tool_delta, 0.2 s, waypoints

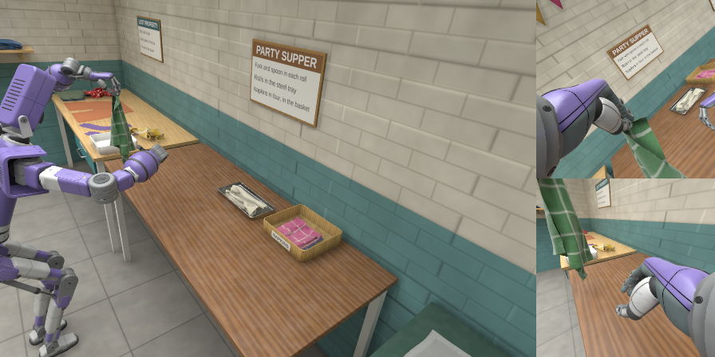R -536 741 1484, -53 81 26, 21 -17 96, 26, tips 15 26 124, 21 67 126, 4 68 125, -13 68 122. L -727 440 1651, 48 87 14, -84 50 -23, 0, tips 14 -38 124, 22 -48 125, 3 -48 126, -12 -47 121. Base. Camera 937, 3 46 89, 100 -7 0

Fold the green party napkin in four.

R501499500500500500501t500499501m500499500r499500500 L501500500499500501500t502490497i498507497m501504498r500500500 B495461513
